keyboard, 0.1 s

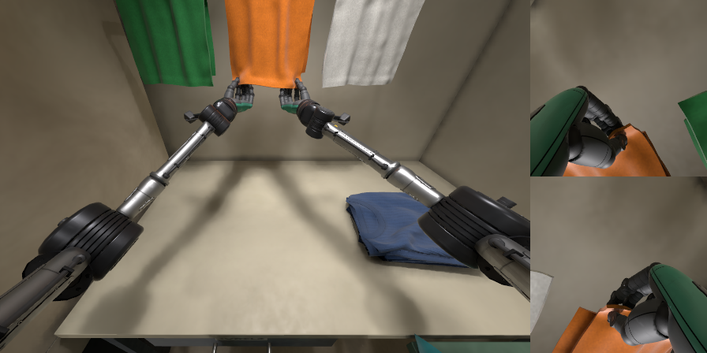R 103 82 657, -10 -72 69, -30 68 67, 0, tips 17 44 122, 24 56 125, 4 56 124, -13 52 122, -27 54 109. L -92 79 662, 11 -72 69, -30 -69 -66, 0, tips 14 -45 122, 17 -58 126, 4 -55 124, -12 -51 122, -27 -53 110. Base. Head 0 30. Camera 1359, 0 57 82, 100 0 0

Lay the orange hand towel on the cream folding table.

R> little 0 -1 0 B -23 -1 0.0
